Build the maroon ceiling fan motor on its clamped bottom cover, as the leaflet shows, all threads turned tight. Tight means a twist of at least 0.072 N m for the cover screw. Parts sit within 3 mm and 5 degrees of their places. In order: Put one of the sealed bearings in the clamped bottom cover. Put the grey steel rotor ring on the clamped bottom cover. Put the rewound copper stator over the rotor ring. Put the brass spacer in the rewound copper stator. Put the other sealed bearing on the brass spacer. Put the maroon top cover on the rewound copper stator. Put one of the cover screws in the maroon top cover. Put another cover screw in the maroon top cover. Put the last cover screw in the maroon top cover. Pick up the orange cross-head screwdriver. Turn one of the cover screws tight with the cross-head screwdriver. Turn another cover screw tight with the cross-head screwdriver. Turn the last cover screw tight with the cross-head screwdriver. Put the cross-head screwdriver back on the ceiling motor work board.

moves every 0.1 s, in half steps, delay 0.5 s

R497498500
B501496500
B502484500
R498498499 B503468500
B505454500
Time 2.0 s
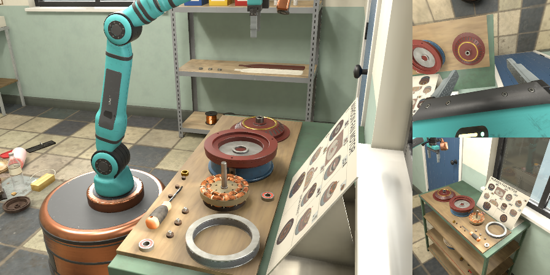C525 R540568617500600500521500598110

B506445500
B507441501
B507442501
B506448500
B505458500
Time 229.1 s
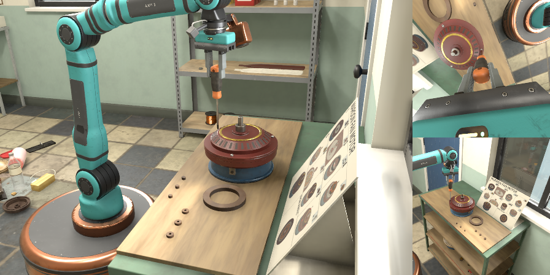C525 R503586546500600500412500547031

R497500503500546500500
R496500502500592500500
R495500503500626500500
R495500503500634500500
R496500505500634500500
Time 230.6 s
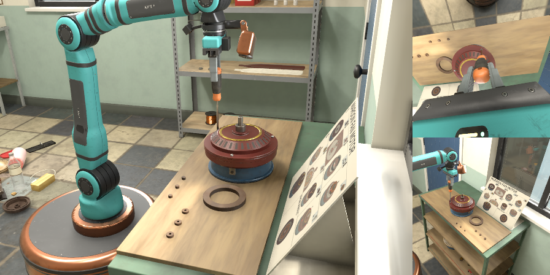C525 R503587547500600500532500595031

R500500503500636503500
R500500503500636500500
R500500503502636501500
R502500501502634501500
R502500501502634501500
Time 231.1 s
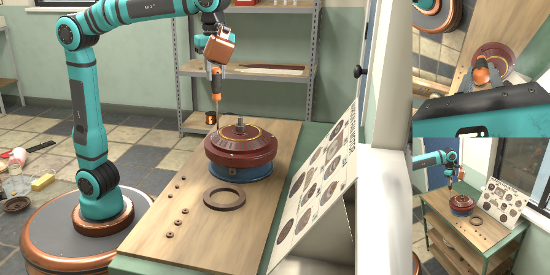C525 R503587547500600500597500522031

R500500500502634501500
R500500500502634501500
R500500500502630501500
R500494500502594501500
R499488502502546501500
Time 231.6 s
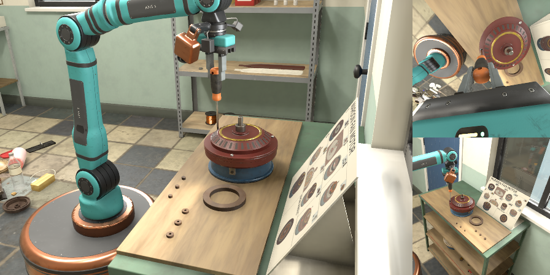C525 R504588547500600500570500428031

R497486503500474500500
R496490505501418498500
R496494505500380500500
R496496505500370500500
R497496503498368499500
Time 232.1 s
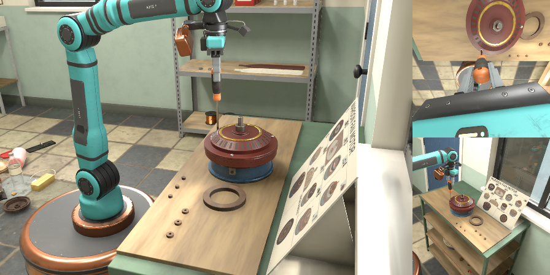C525 R504587547500600500488500401031

R496498502498366499500
R496498502498366499500
R495498503500366500500
R495496503500366500500
R494496500500366500500
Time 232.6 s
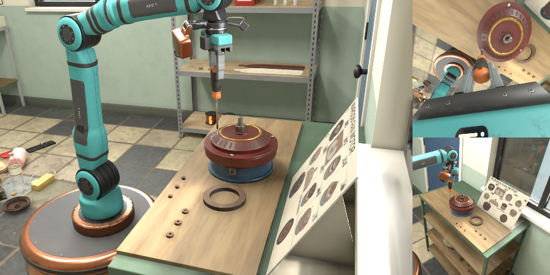C525 R504586547499600501553501415031

R496496499498368499500
R496498499498368499500
R497498500500366500500
R497498500500366500500
R497496500501366498500
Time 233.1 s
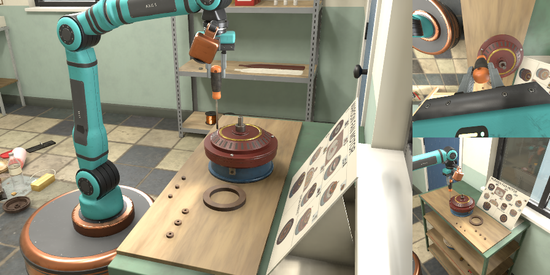C525 R503586547499600500600501501031

R497496500501368498500
R497496500500366500500
R498498499500366500500
R500498497500366500500
R498498499500368500500
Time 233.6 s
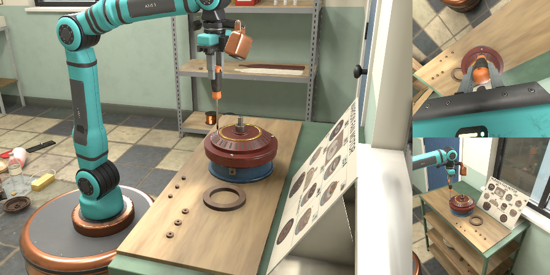C525 R503586547499600499552501585031

R500496500500368500500
R500496500500366500500
R502498501502370501500
R500504500502402501500
R499510502
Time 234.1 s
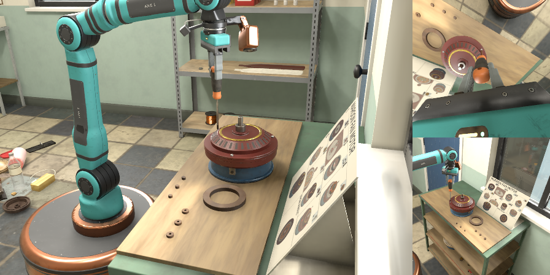C525 R503586546500600500454501589031

R499510502500482500500
hold
hold
hold
R499500502500546500500
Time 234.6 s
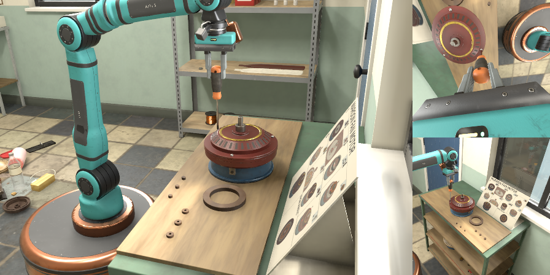C525 R504587546500600500402500519031

R496500502500592500500
R496500502500626500500
R495500503500634500500
R495500503500636500500
R496500505500636500500
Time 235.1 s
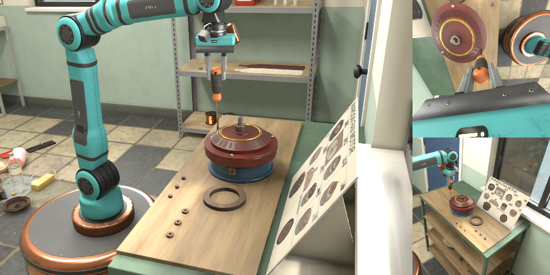C525 R504588546500600500401500516031

R496500505500636500500
R499500504499636502500
R499500504499636502500
R499500504500636500500
R497500503500636500500
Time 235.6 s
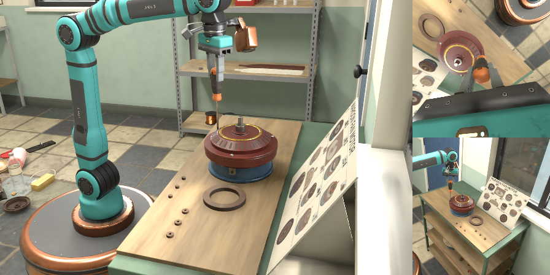C525 R503588546500600500453500588031

R499500504500636500500
R499500504500634503500
R502500504500634503500
R500500503500636503500
R500500503502636501500
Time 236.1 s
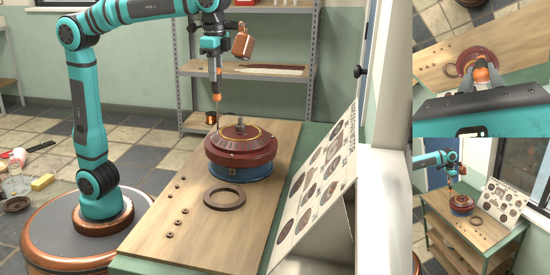C525 R503588547500600500551500586031

R500500503502636501500
R500500503502634501500
R502500501500636503500
R502500501502636501500
R500500500502636501500
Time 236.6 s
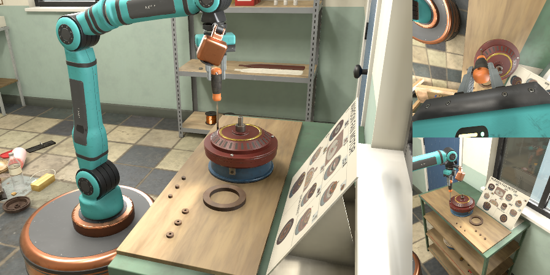C525 R503588547500600500600500502031

R500500500502634501500
R500500500502630501500
R500494500502594501500
R499488502502546501500
R497486503500476500500
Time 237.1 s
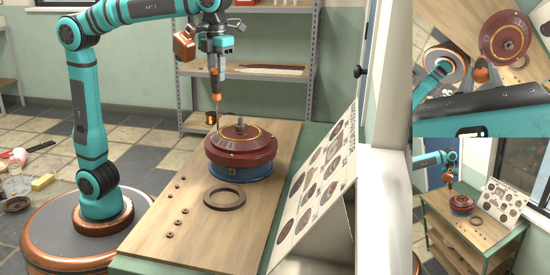C525 R504588547500600500554500416031

R496488505500418500500
R496494505500382500500
R496496505500370500500
R497498503500368500500
R496498502498366499500
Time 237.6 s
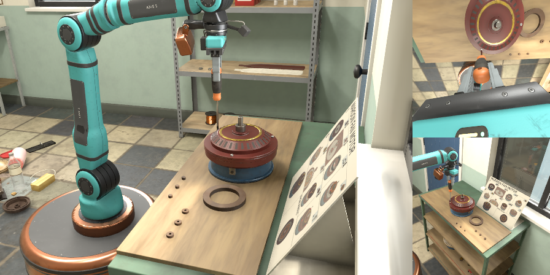C525 R504587547500600501487500401031

R496498502498366499500
R495496503498366499500
R495496503500366500500
R496496502500366500500
R496498499500368500500
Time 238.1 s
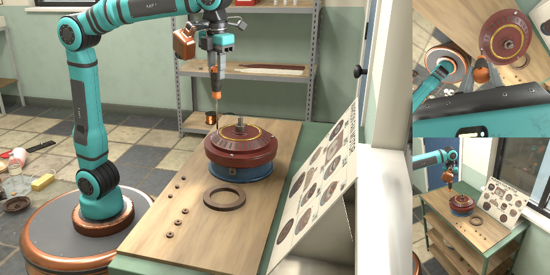C525 R504586547499600501569501427031

R496498499500368500500
R496498499500368500500
R497496500501366498500
R497496500501366498500
R497496500501366498500
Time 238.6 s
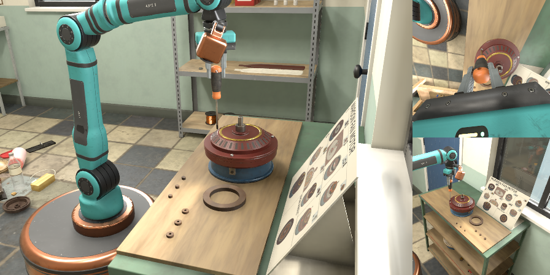C525 R503586547499600500598501521031

R498498499500366500500
R498498499500366500500
R498498499500366500500
R500496500501368498500
R500496500501368498500
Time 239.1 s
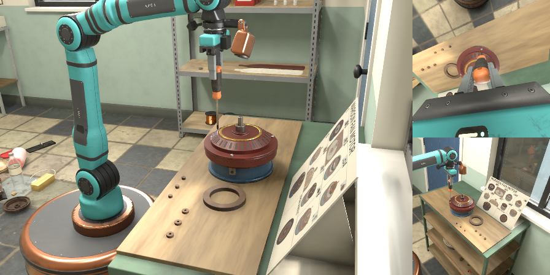C525 R503586547500600500534500594031

R500498500500368500500
R500498500500370500500
R500504500500402500500
R499510502500446500500
R499510502
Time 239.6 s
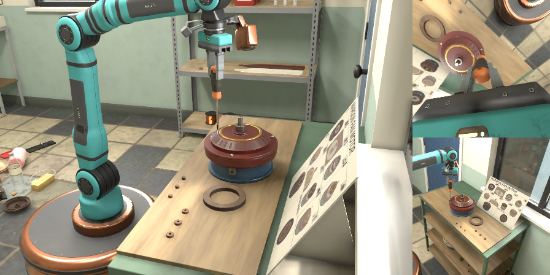C525 R503586546500600500438500578031

hold
hold
R499500502500546500500
R496500502500590500500
R496500502500626500500
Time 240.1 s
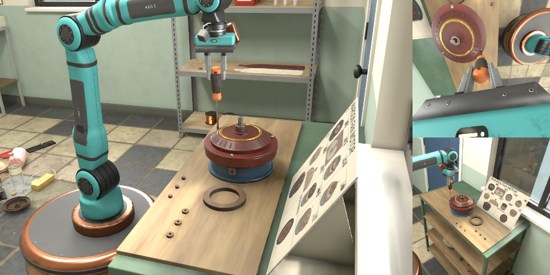C525 R503588546500600500401500516031

R496500502500634500500
R496500505500636500500
R496500505500636500500
R496500505500636500500
R497500503500634500500
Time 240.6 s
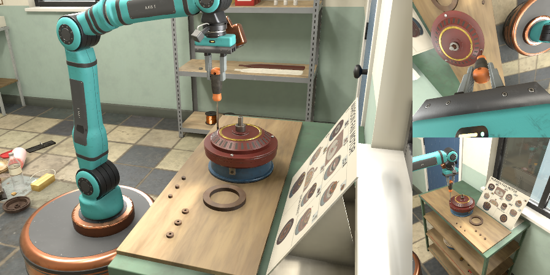C525 R503588546500600500411500545031

R499500504500634500500
R499500504499634502500
R499500504499636502500
R499500504500636500500
R499500504502636501500
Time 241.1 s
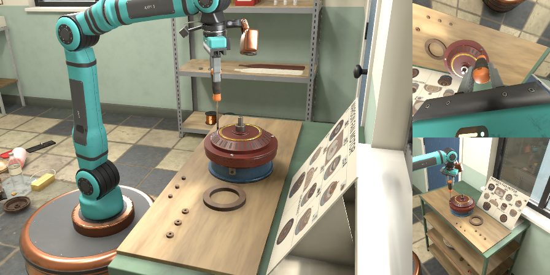C525 R503588546500600500492500600031

R500500503502636501500
R500500503500634503500
R500500503500634503500
R500500503500634503500
R500500503502634501500
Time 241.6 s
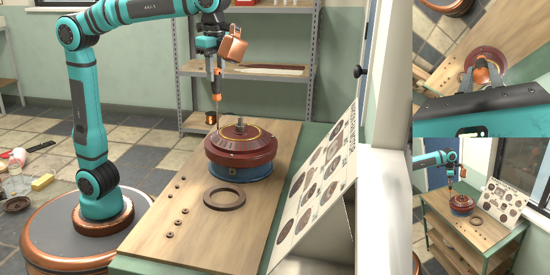C525 R503588547500600500581500559031

R502500501502634501500
R502500501502634501500
R500500500502634501500
R500500500502634501500
R500500500502630501500
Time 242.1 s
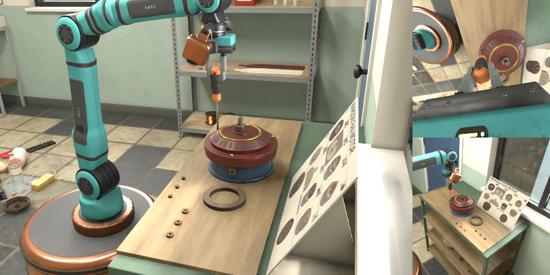C525 R503588547500600500592500462031

R500494500502594501500
R499488502
R497486503500502500500
R497496503500494500500
R497500503
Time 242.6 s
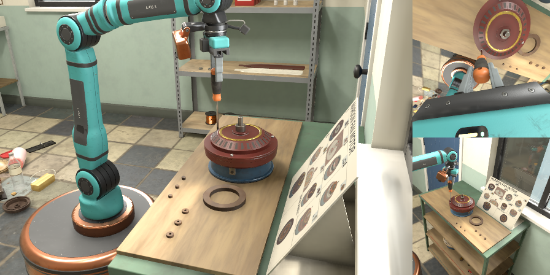C525 R504588547500600500516500401031

R500506500500500500500
hold
hold
R496490502
R496486502498492499500
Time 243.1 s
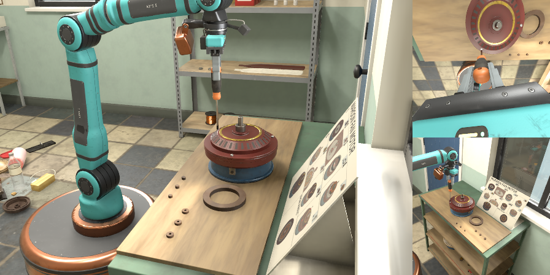C525 R504587547500600500489500401031

R496486505498456499500
R496492505498414499500
R496496505500384500500
R497498503500374500500
R497498503500372500500
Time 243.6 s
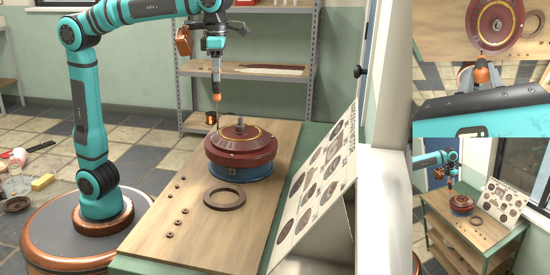C525 R504587547500600500489500401031

R497498503500372500500
R495496503500372500500
R495498503498380499500
R496504502498416499500
R497510503
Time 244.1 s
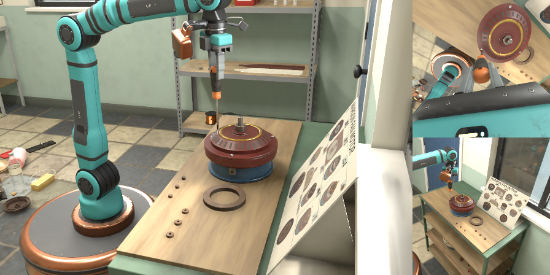C525 R504586547500600500556500417031

R499510502500488500500
hold
hold
hold
R499500502501514498500
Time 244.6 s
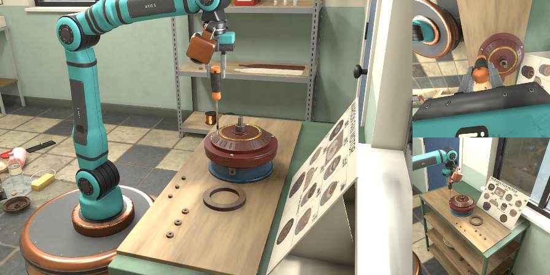C525 R503587547500600500599500487031

R499500502501526498500
R499500502500536500500
R500500503500534500500
R500500503502526501500
hold
hold
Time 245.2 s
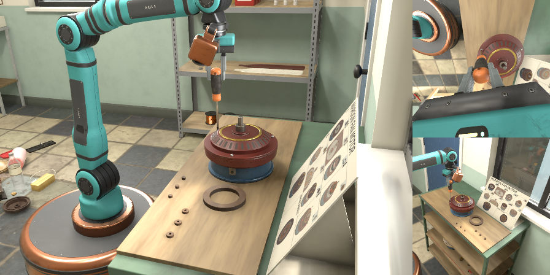C525 R503588547500600500599500488031

hold
R497498503501492498500
R496496502501484498500
R497488503501484498500
R497478500
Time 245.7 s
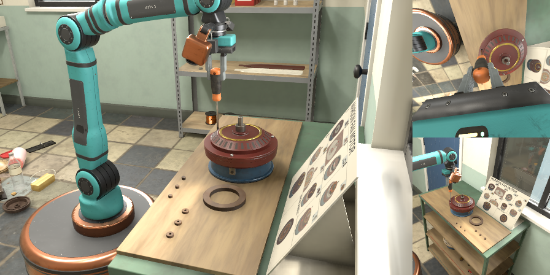C525 R504588547500600500595500468031

R492468488503498500500
R482464469507500498500
R466464439511502496500
R453468411515504495500
R443486395518504494500
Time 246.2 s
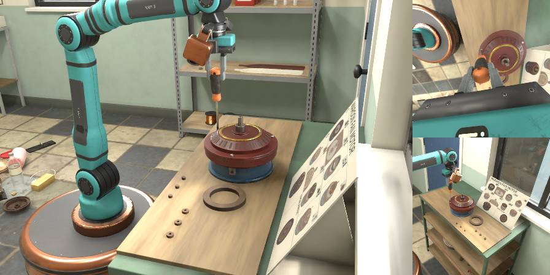C525 R503588547500600500597500475031

R441504388518504494500
R443522389518504494500
R441532391518504494500
R443542392520504496500
R444546393520504496500
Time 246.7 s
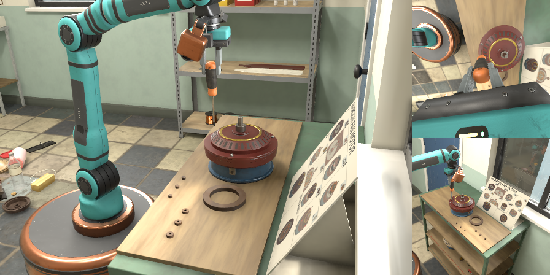C525 R499581538502600506597499475031

R446552397518504494500
R448558402518504494500
R448566407518504494500
R453574411517504496500
R459576425515502498500
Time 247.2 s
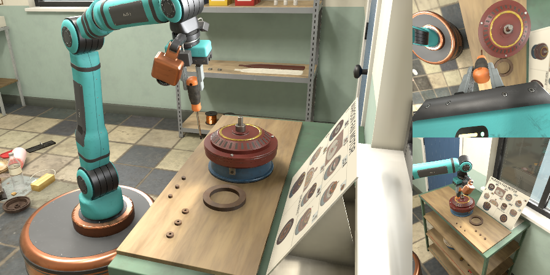C525 R486586514507597521596499472031

R468572443513502498500
R479558466
R489544485
R494532492
R494526489496500502500
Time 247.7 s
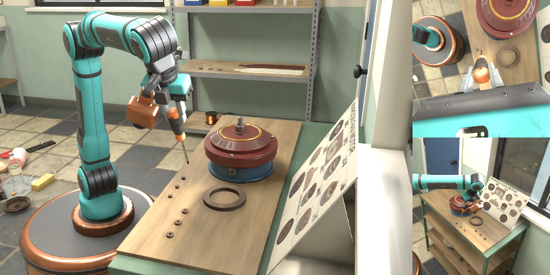C525 R475599491512593535595499468031

R490524475492500503500
R486528464489500504500
R484538454482500506500
R484542454481500507500
R484546457478500507500
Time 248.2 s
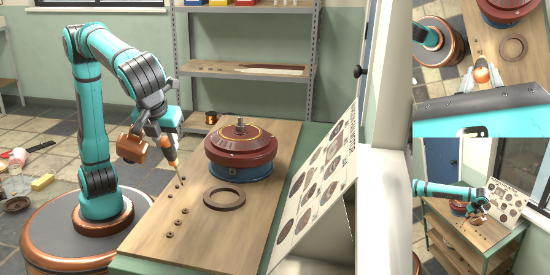C525 R471613483514591540595500468031

R484548460478500507500
R485550463478500507500
R486550464477500509500
R488552465477500509500
R489554470477500509500
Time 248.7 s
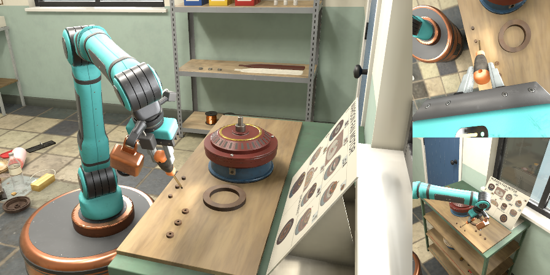C525 R468619475512593534595500468032

R490556472477500509500
R490554478476500506500
R491554479478500507500
R492554482479500506500
R493554483482500506500
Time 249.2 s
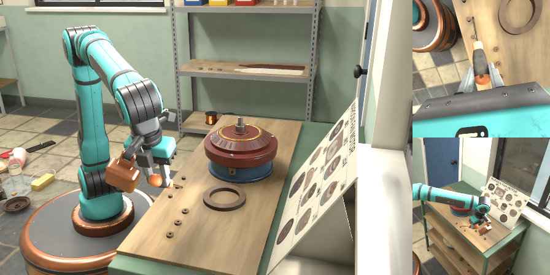C525 R466629466507598521595500468032

R495550488486500504500
R497536492
R497526495492500503500
R497514497
hold
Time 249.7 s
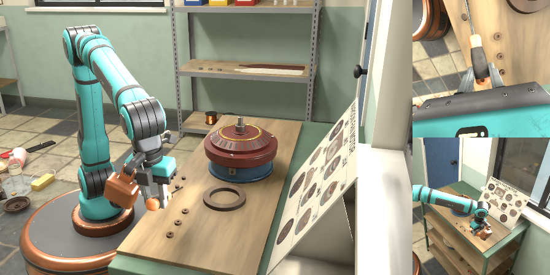C525 R464641461502600507595500468032

hold
hold
R497496500494500500514
R497494500
hold
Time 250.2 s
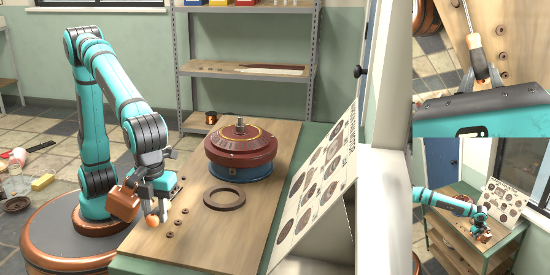C525 R463649459501600503595500468031

hold
hold
hold
hold
hold
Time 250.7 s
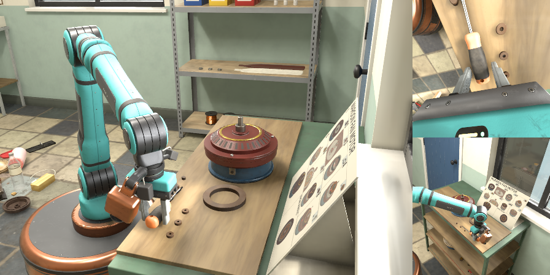C525 R463650458501600501595500468045

R500476503
R499454502
R496420505
R490398505
R479386509
R467384514
R453388517
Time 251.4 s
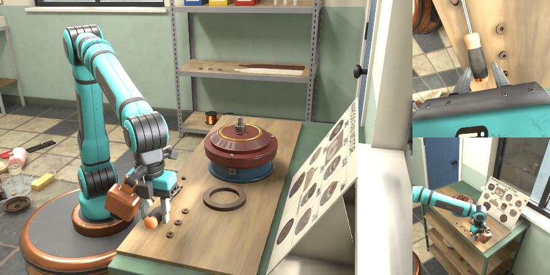C525 R463649458500600500595500468045

R448394521
R449406519
R454420516
R468442512
R477460509
